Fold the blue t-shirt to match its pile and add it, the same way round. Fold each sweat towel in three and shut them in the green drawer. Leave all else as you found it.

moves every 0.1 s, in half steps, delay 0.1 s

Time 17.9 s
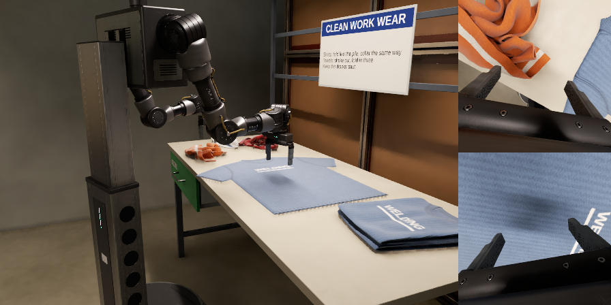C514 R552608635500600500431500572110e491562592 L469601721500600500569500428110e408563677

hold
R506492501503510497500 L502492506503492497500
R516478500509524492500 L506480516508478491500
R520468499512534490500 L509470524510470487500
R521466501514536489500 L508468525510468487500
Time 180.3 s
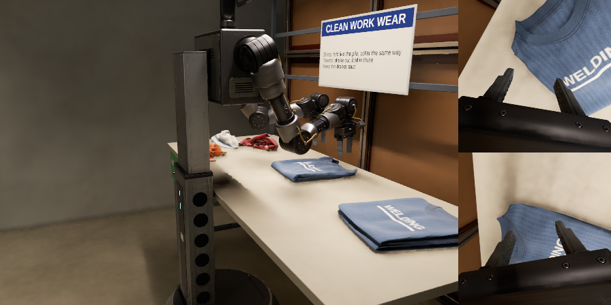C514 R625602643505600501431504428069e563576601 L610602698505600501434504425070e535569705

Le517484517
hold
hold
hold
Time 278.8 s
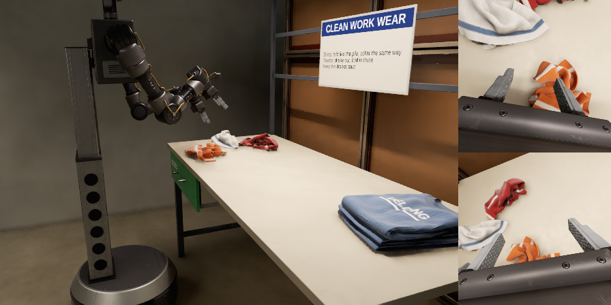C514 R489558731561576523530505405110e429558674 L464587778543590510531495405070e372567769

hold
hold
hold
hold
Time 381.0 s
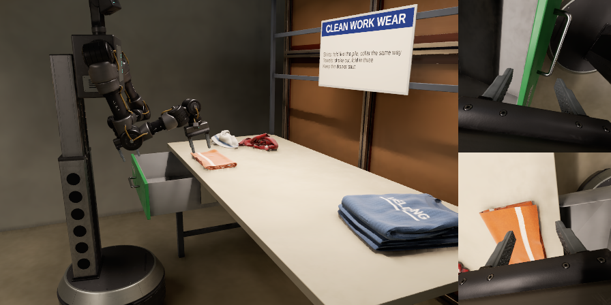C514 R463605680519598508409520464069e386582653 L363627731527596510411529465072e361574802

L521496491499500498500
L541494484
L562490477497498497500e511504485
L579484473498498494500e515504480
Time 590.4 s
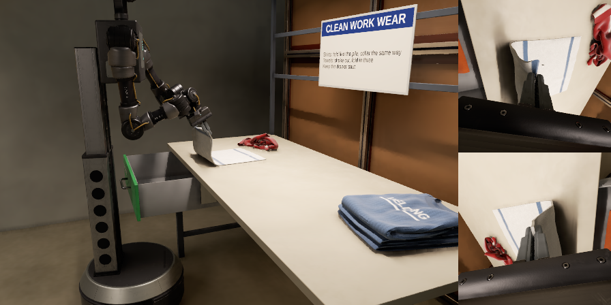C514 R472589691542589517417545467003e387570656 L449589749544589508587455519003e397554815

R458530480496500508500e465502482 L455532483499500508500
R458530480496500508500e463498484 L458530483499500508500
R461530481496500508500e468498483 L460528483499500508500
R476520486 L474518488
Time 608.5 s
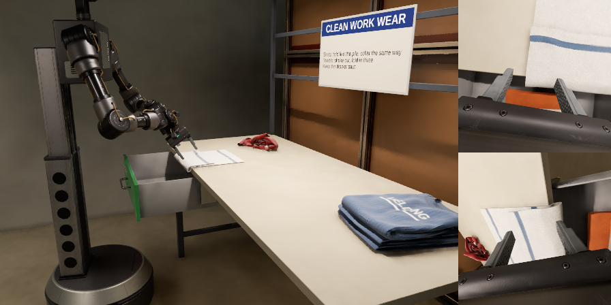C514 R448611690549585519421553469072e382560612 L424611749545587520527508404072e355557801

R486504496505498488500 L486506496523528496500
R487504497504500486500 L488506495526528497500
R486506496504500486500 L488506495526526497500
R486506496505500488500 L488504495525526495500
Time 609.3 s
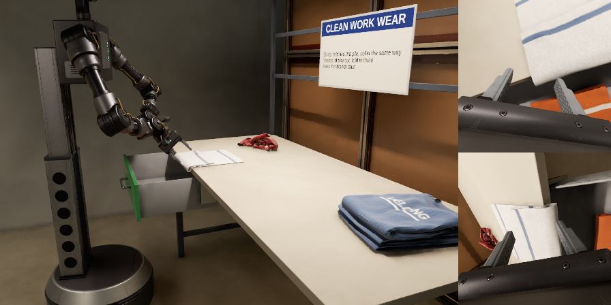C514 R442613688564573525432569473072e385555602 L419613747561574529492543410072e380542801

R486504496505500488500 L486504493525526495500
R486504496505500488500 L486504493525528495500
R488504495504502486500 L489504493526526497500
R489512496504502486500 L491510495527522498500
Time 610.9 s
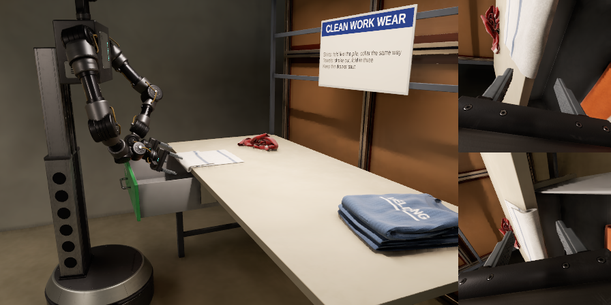C514 R434626685584543533460590484072e372563609 L411626743584544532460590484072e386546773

hold
R516514507500500497500 L515512506502500499500
R534524513503500495500 L531522513502498496500
R548518520 L545518517502498496500
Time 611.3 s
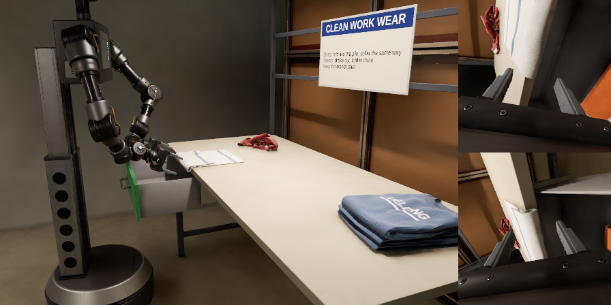C514 R435627685584543533460590484072e372563611 L412627744584543533460590485072e386546773

R553508521 L551508520
R556502521 L555502522
R549500519 L552500519
R534498513 L534498513
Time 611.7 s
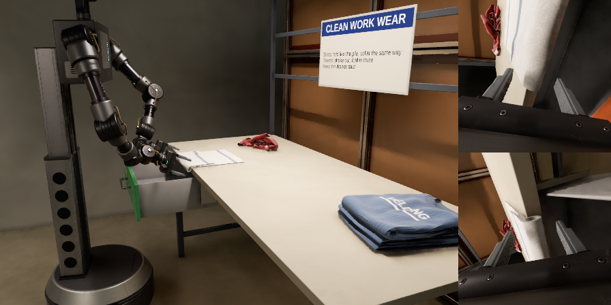C514 R446629689585541533462591485072e376563618 L423629748585541534462591485072e389544771

R515498506500500500488 L515498506500500500488
R501496502500500497500 L500496500500500497500
R494494499502500496476 L495494497502500496480
R490492498502500496500 L492494496502500496500
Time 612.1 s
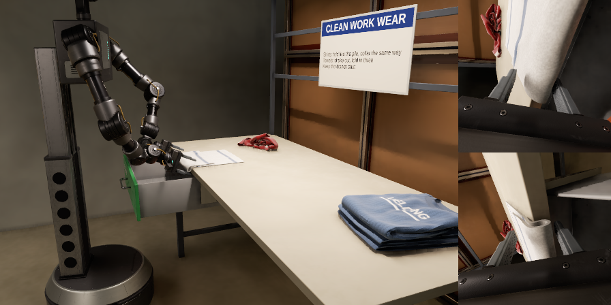C514 R451629691585540533463592485060e378563620 L428629749585541534462591485060e390542771

R493492498502502496488 L490496498501500494488
R490498498502500496500 L490496498502500493500
R492496496502500493488 L493496498503500495488
R493496495 L495496497502500496500
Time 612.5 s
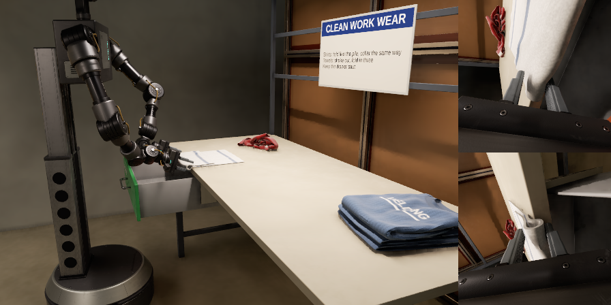C514 R449628691587537534465593487036e377564620 L426628749586537534466593486036e389543770

R493498498502500496490 L493496498502500496490
R495498497503500495490 L493498498503500495500
R494498499502500493497 L496498498503500495497
hold
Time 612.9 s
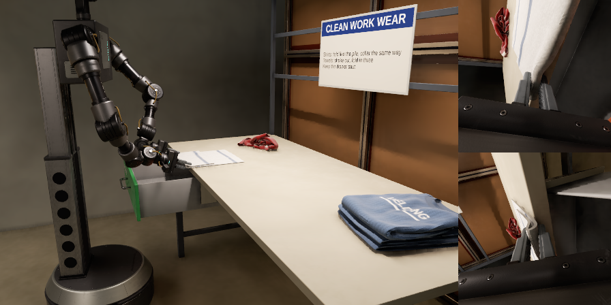C514 R447627690588533534469594488014e375564620 L424627748587534535469594488014e388544769

hold
hold
R499500498500500500494 L497500500500500500493
R499500498500500500494 L497500500500500500493
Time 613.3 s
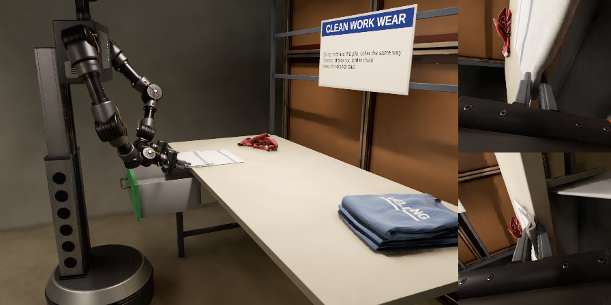C514 R447627690589531534471595489011e374565621 L424627748588532535470595489013e388545768

hold
R499500498
hold
hold
hold
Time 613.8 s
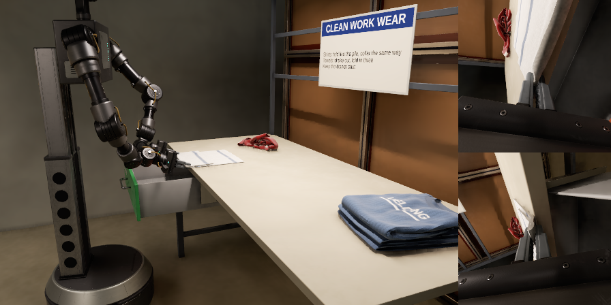C514 R447627690589531534471595489006e374565621 L424627748588532535470595489006e388545768

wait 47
R504480502498500507500e520490481 L506480501498506504500
R509458505496500511500e533480462 L511458501495510509500
R515448506496500514500 L515448503495512512500
R512450505496500514500 L515448503495512512500
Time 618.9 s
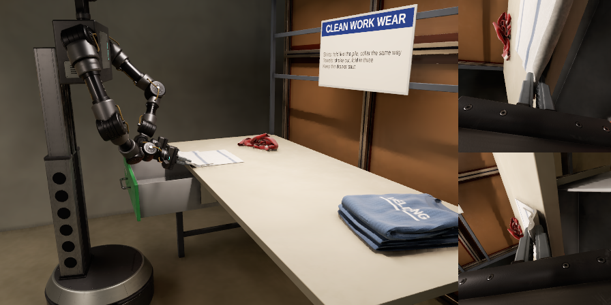C514 R448622690587536534466593487006e378563617 L425622748588537530465593488006e391541772

R512448505495500512500 L514448504496510511500
R509448505495500512500 L513448503496510511500
R508442504496500511500 L508444501496510511500
R506440501495500509500 L506442501498510510500
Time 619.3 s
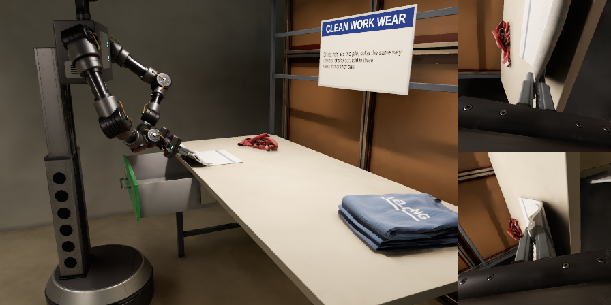C514 R450611691583545532458589484006e383559610 L428611749587545522457589488006e399530781

R504440502496498508500e528478477 L504440499499510508500
R503440500496500508490e527478480 L504440499499510508500e505466550
R503440500496500508500 L503440500499508508500e498470554
R503442500496500508500 L503442500499508508500e495470554
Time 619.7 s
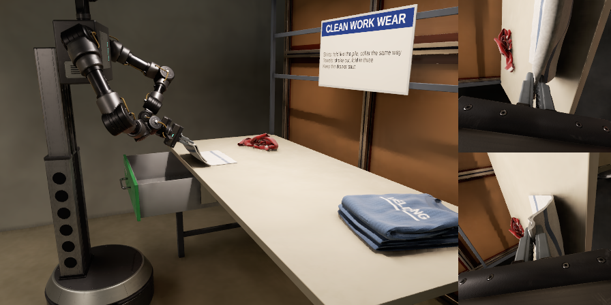C514 R451598691580551531452586481006e389554606 L429598748585551516450586491006e402521791

R503440500496500508500 L503442500496508508500e493470555
R501442502498500510500 L502442499496508508500
R500440500498500510500 L499440498498508510500
R497442500496500511500 L493442498499506511500
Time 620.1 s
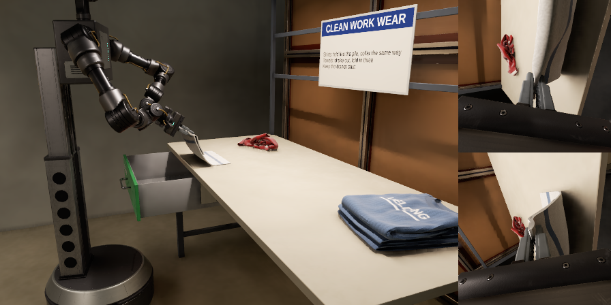C514 R452587691577556530448583480005e393551603 L429587748582556511445583492006e399516804

R493440501495500512500 L493440498499504511500
R493440501495500512500 L493442498499506511500
R491440502496500511500 L493440498498506510500
R490442500496500511500 L493440498498504510500
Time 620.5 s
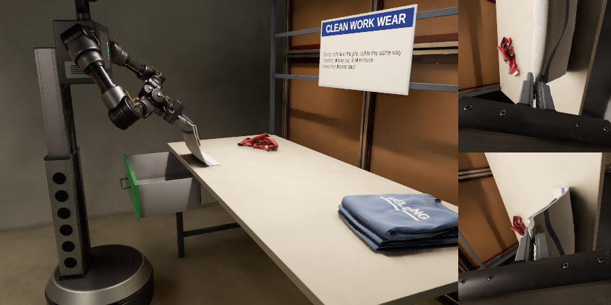C514 R451573691572564528441577477005e397548603 L428574748577564507436577494006e382526819

R480456498496500511500 L483452498499502508500
R472470497496500508500 L472466497499502508500
R472476497495500507500e529476494 L467474498499502506500
R469482500495500509500e514494507 L469482500499500508500
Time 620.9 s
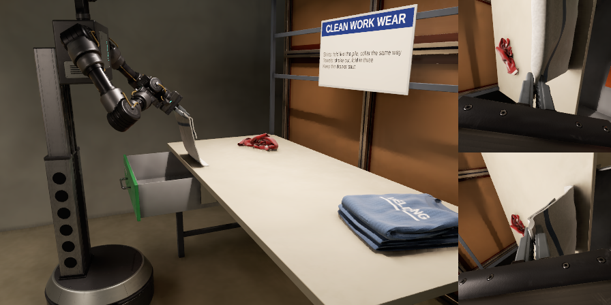C514 R446564691568568526436573475005e395550605 L423564748572569505431572495006e366540820

R464510509496500514500 L468508508499498511500
R464536517494502515500 L466538515499498514500
R465552521494502515500 L465552521500500516500
R468552521494500515500 L465554521500500516500
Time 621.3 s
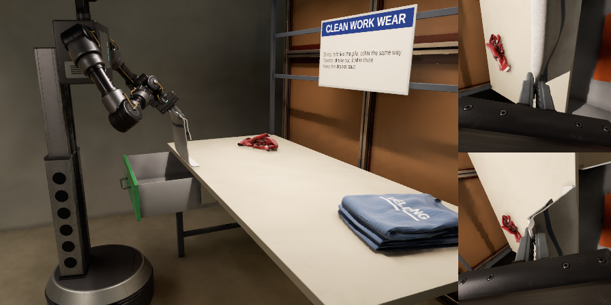C514 R439568693561575524430566473005e395551608 L417568750566575505425566494006e361543820

R473552520494498518500 L473550520498496517500
R478548521493500516500 L478548523498492517500
R481546521493500516500 L481546524497492515500e462518495
R484544521494500515500 L482546525497492515500
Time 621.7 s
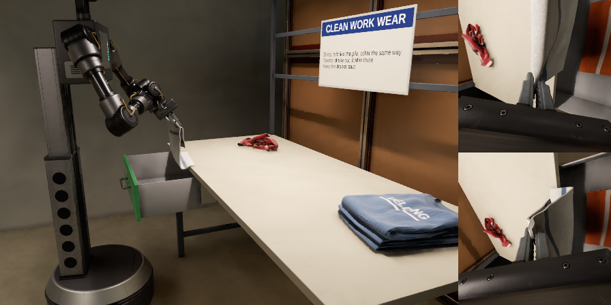C514 R434577697553582521424557470005e389557615 L412577754557582505419557492006e351547821

R481546521494500515500 L482546525498490517500
R483544520493500514500 L482544522500490516500
R487544519495500512500 L485544520499488514500
R490542516496500511500 L490542519498486510500
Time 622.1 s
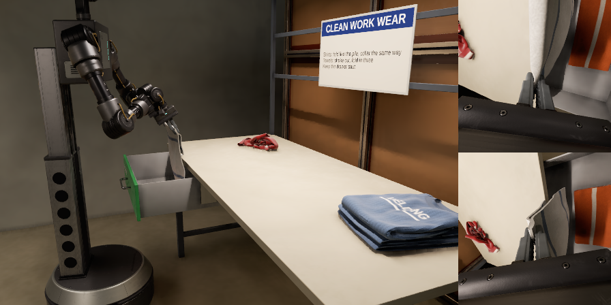C514 R430588702543589517418547467005e382562624 L408588760546589507413547485006e343552818

R491542518496500511500 L491542520499486508500
R491540518498500510500 L491540520499486508500
R491540518496500508500 L491540520498486510500
R492538515496500508500 L491538518498486507500
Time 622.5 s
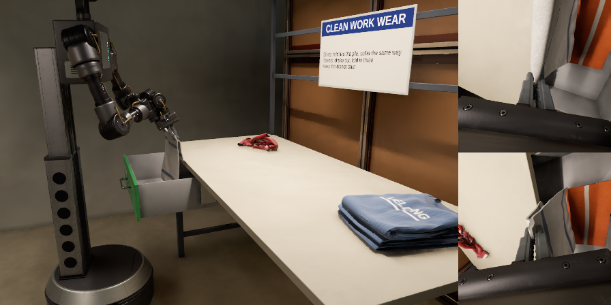C514 R429597706537592515415540467005e376566631 L406597764539592510412540475006e336556813

R495522509 L495524509499492506500
R497508503
hold
hold
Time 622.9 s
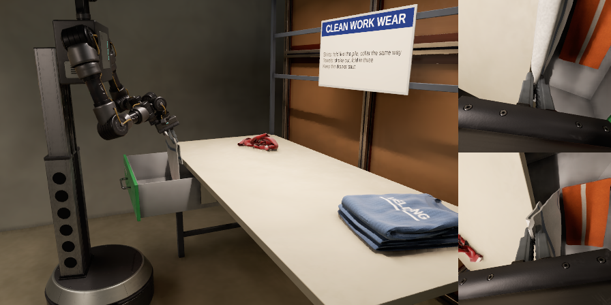C514 R428601707535593514414537466005e373567635 L405601766535593511412537471006e332559809

L500500500
R500498500498500501500
hold
R500500500
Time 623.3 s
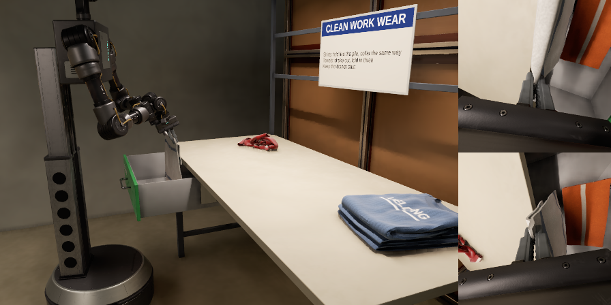C514 R428601707535593513414537466005e373567635 L405601766535593512412537471006e332559809

hold
hold
hold
hold
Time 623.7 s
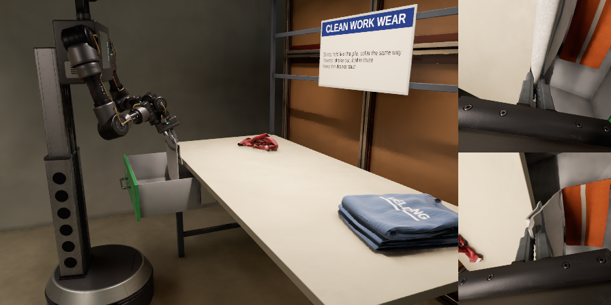C514 R428601707534593513414537466005e373567635 L405601766535593512412537471006e332559809

hold
hold
hold
hold
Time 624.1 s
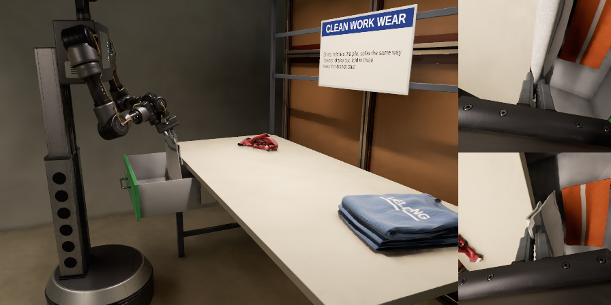C514 R428601707534593513414537466005e373567635 L405601766535593512412537471006e332559809

hold
hold
hold
hold
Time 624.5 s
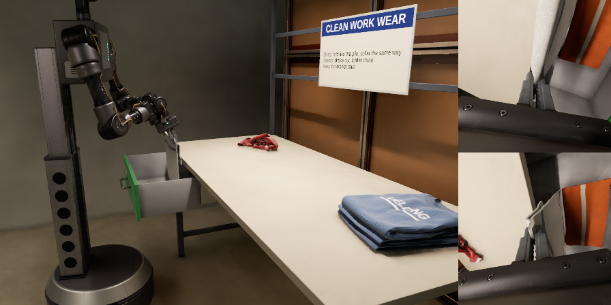C514 R428601707534593513414537466005e373567635 L405601766535593512412537471006e332559809

hold
hold
hold
hold
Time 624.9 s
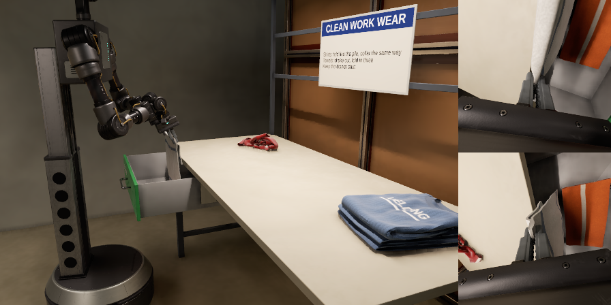C514 R428601707534593513414537466005e373567635 L405601766535593512412537471006e332559809

hold
hold
hold
hold
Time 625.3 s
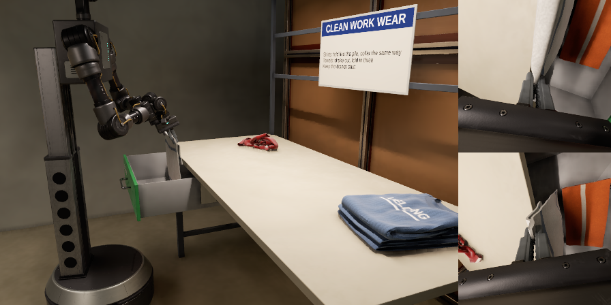C514 R428601707534593513414537466005e373567635 L405601766535593512412537471006e332559809

hold
hold
hold
hold
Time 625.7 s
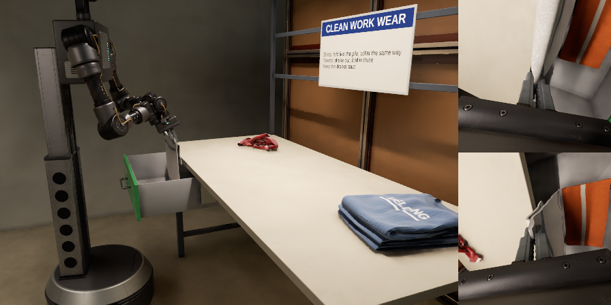C514 R428601707534593513414537466005e373567635 L405601766535593512412537471006e332559809

hold
hold
hold
hold
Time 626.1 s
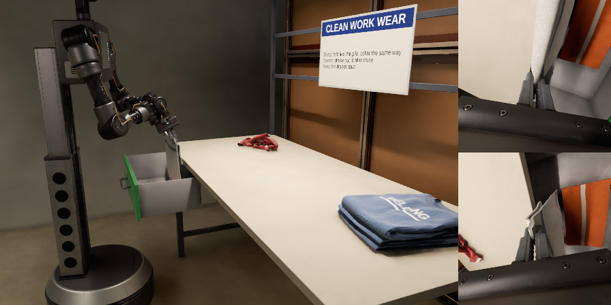C514 R428601707534593513414537466005e373567635 L405601766535593512412537471006e332559809

hold
hold
hold
hold
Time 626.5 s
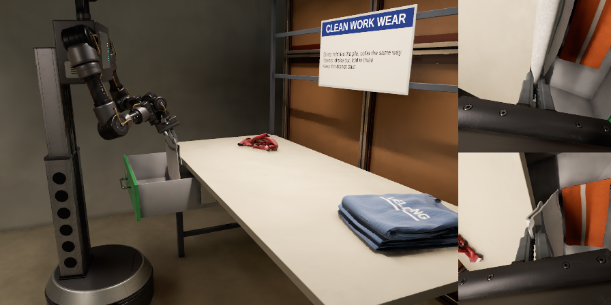C514 R428601707534593513414537466005e373567635 L405601766535593512412537471006e332559809

hold
hold
hold
hold
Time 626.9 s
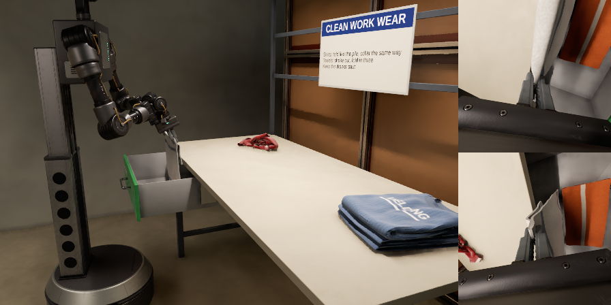C514 R428601707534593513414537466005e373567635 L405601766535593512412537471006e332559809

hold
R488508492498500504500 L486508493500496503500
R476516484496500508500 L474518488498492507500
R473528483496500508500 L473528489496492508500
R476534486496500508500 L474534488496494508500
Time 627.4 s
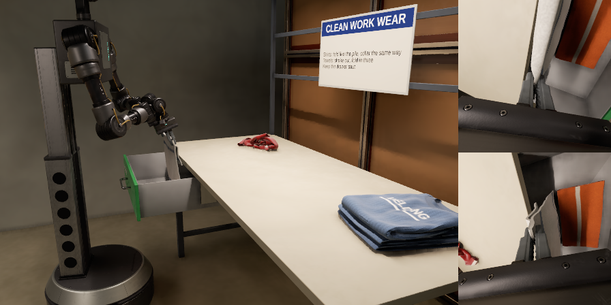C514 R425603705531594512412534465005e371567634 L402603764532594512412534468006e333559810

R471534487496502508500 L470532486498496507500
R466526487496502508500 L466528487498498507500
R459524485496500508500 L461524488496500508500e481504493
R459524485498500510500 L458524483496500508500e480506491
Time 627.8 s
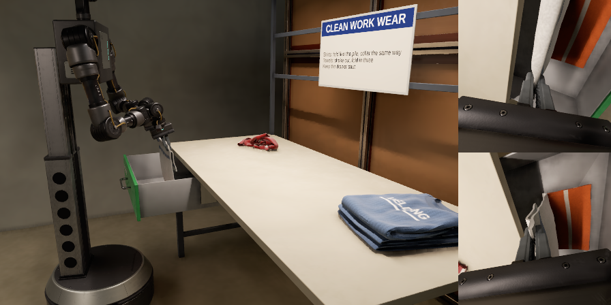C514 R418610703527596510411528465005e366568633 L395610762527596511411529465006e328561806

R458524483498500510500 L458524483496500508500
R460522483496500508500 L459524485496500508500
R460524483496500508500 L462522485496500508500
R462524485496500508500 L460524483499500508500
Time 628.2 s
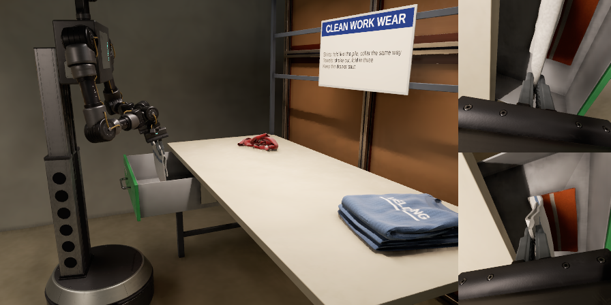C514 R410615699521597508409523465005e361569630 L387615758522597508409523464006e322563803

R462522485496500508500 L462522485499500508500
R464518485496500508500 L464518488498500507500
R463518487496500508500 L464518488497498505500
R464518485498500507500 L464518485498500507500
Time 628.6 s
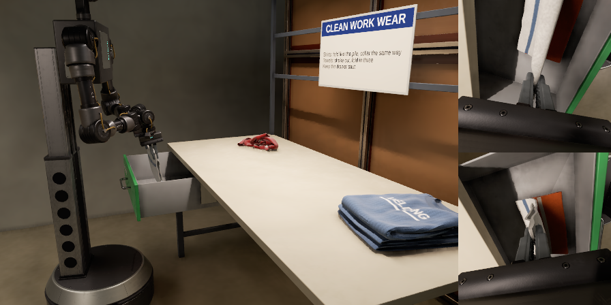C514 R403619696516598506408518465005e356570628 L380619756517598507408518464006e317564801

R466518487498500507500 L464518485498500507500
R466518487498500507500 L466516487498500507500
R466518487495500507500 L466516487498500507500
R464518485496500508500 L466518487498500507500
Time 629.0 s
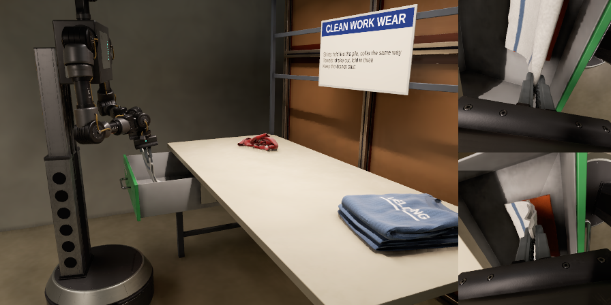C514 R395623693512599504407512464005e351570626 L372623752512599505408513464006e312564798

R464518485498500507500 L466518487497500505500
R467518488498500507500 L467518488497500505500
R478524492497500505500 L478524492497500505500
R492530496497500505500 L493530495499500506500
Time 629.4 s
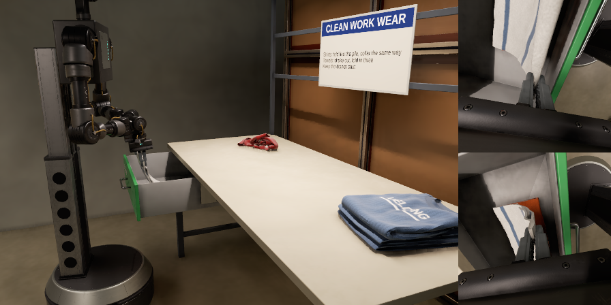C514 R389627691508600503407508464005e346570624 L366627750509600503407509464006e305565794

R499534498499500506500 L499534498499500506500
R503534500499500506500 L501534502498500504500
R500534500498500504500 L498534501498500504500
R499530498497500503500 L498532501500500503500e484502433
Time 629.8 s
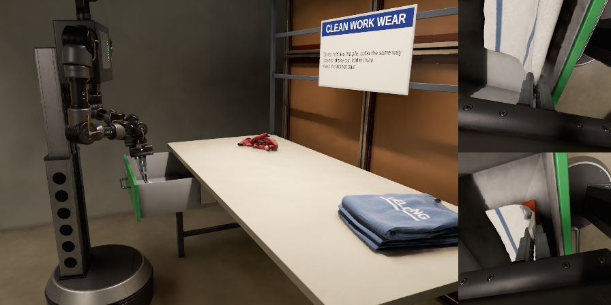C514 R388634691503600502407504464005e341571628 L365634749504600501407504463006e296566778

R500518500498500504500 L500520500500500503500
hold
R500500500
hold
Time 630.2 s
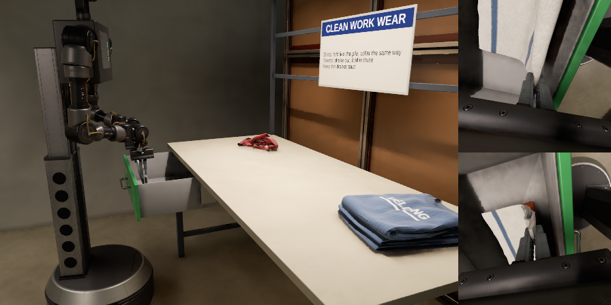C514 R388638690502600501407502464005e339571631 L365638749503600501407503464006e294567769

hold
hold
R499500498500500500500
L500500500
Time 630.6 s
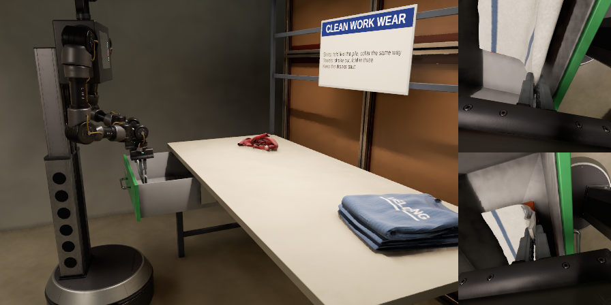C514 R388638691502600501407502464005e339571631 L365638749503600501407503464006e294567769

hold
hold
R499504498 L497504500e498504501
R499516498e499516506 L499516498e498516501
R500528500e499530506 L500528500e498528501
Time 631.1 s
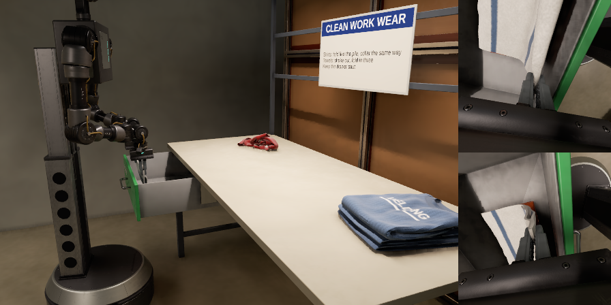C514 R387638690502600501407502464005e339571631 L364638749503600501407503464006e294567769

R500530500e503534503 L500532500e500534503
R503520500e504524499 L498522501e500524503
R500508500e500510500 L500508500
hold
